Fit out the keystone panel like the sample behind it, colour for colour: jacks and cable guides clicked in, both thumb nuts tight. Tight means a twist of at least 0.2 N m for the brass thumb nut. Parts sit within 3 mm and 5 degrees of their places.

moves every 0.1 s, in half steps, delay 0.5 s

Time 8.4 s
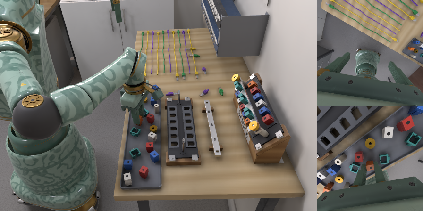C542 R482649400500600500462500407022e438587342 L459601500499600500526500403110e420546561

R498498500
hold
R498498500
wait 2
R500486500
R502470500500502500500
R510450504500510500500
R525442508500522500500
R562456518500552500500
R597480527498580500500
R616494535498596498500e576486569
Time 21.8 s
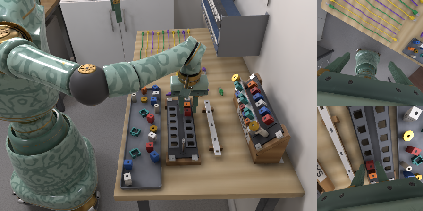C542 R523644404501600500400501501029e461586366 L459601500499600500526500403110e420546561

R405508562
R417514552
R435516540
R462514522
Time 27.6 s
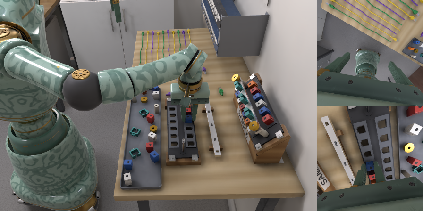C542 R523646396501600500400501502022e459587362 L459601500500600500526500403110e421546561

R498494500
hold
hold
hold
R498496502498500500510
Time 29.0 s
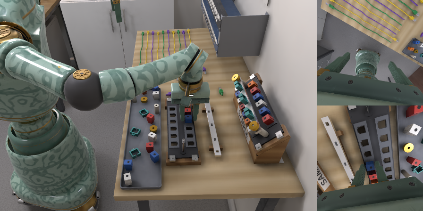C542 R523646396500600500400500502029e459587362 L459601500499600500526500403110e420546561

R405500447500554500500
R401506446500556500500
R414510456502548500500
R432514467502536502500
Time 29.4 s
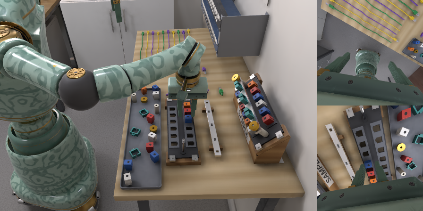C542 R520639395501600500400501508029e457584360 L459601500499600500526500403110e421546561

R461512480500520502500
R485508492500508502500
hold
hold
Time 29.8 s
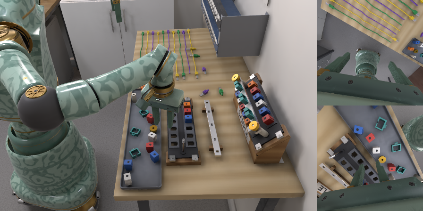C542 R500640384502600500411502545033e442584345 L459601500499600500526500403110e421546561

hold
R500504500
R500510498
R500520498
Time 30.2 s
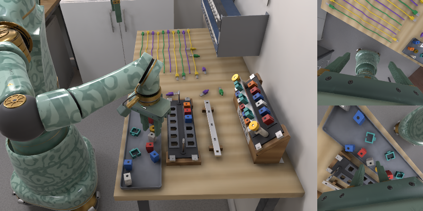C542 R494642380501600500417501556033e433584339 L459601500499600500526500403110e421546561

R498528500
R498524500
R498514500
R500504500
hold
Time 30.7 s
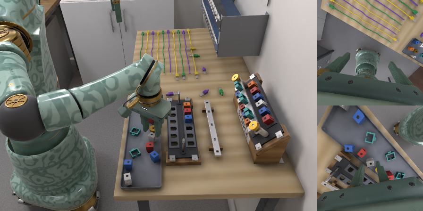C542 R494643380501600500417500556033e434585339 L459601500499600500526500403110e421546561

hold
R498500500500500500467
hold
hold
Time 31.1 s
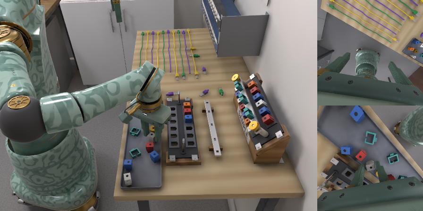C542 R494648380501600500417500556033e434586339 L459601500499600500526500403110e421546561

hold
hold
hold
R500488500
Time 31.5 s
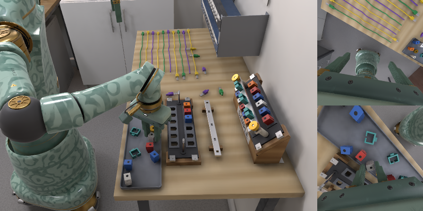C542 R494648380501600500417500556022e434586339 L459601500499600500526500403110e421546561

R504476503500498500500
R525458508500486500500
R550450514500472500500e539482524
R581464523500454500500
R603482530498442500500
R603496530498440498500
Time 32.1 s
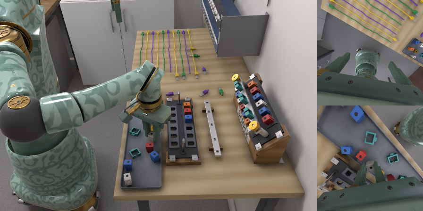C542 R494647380501600500417500556022e434586339 L459601500499600500526500403110e421546561

R587502526500448498500
R552510514500468498500
R521516505500486498500
R506514501
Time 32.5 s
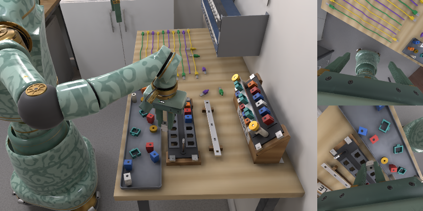C542 R507639384500600501406500533022e442583345 L459601500500600500526500403110e421546561

R500510500
hold
hold
hold
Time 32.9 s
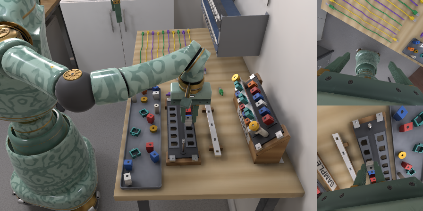C542 R522640388500600501400500503022e456584358 L459601500499600500525500403110e421546561

R500502500
R500506500498500500500
R498506500
R498506500
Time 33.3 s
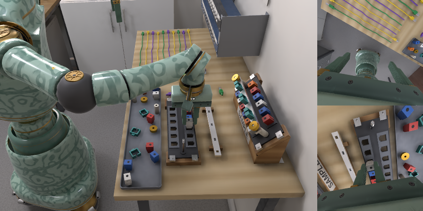C542 R523642388500600501400500502022e456585359 L459601500499600500526500403110e421546561

R498510500
R500514500
R498518500
R498524500
R498526500
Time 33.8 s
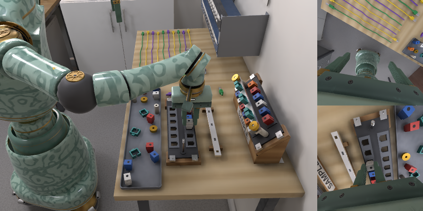C542 R523643388500600500400500502022e456586359 L459601500499600500526500403110e421546561

R498524500
R498522500
hold
R498512500
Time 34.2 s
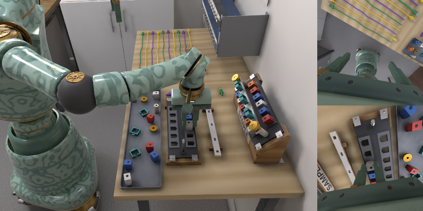C542 R523645388501600500400501502022e456586359 L459601500500600500526500403110e421546561

R498500500
R498496500
R498494500
hold
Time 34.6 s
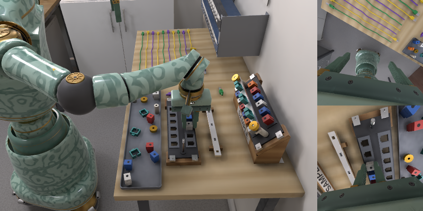C542 R523646388501600500400501502022e456587359 L459601500500600500526500403110e421546561

hold
R498496502500500500510
R498498502500500500507
hold
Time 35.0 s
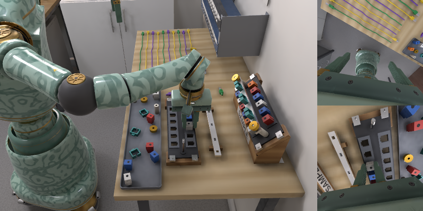C542 R523646388500600500400500502022e456587359 L459602500499600500526500403110e421546561

R500496500
R500488498
R496478497
R489470490500494500500
R477468480500484500497
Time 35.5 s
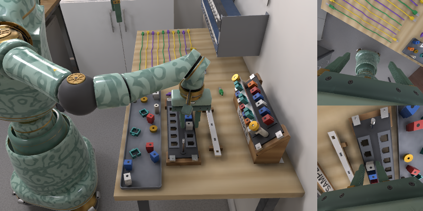C542 R523646388500600500400500502029e456587359 L459601500499600500526500403110e420546561

R450478456500466500500
R426490432500450500500
R414500418502442500500
R412508415502440502500
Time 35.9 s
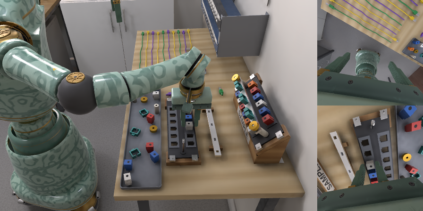C542 R523643388500600500400500502029e456586359 L459601500499600500526500403110e421546561

R420512427500446502500
R436514443500458502500
R463512466500474502500
R486508486
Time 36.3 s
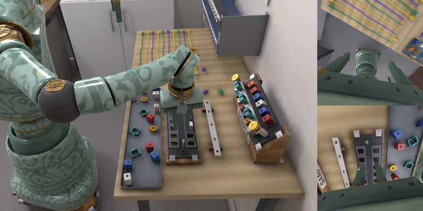C542 R513639379501600500402501478026e447585349 L459601500499600500526500403110e421546561

hold
R498500500
hold
hold
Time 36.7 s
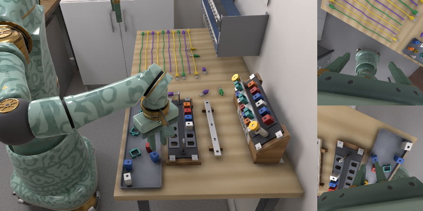C542 R497641364501600500418501443026e429585337 L459601500499600500526500403110e421546561

R500506500
R500512500500500502500
R498520500
R498526500
R498524500
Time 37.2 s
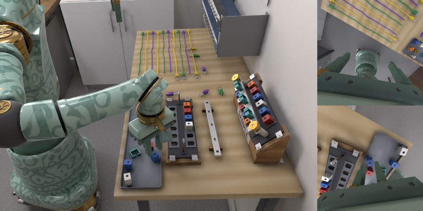C542 R495642362500600500420500440026e427585336 L459601500499600500526500403110e421546561

R500516500
hold
hold
R498498500500500500474
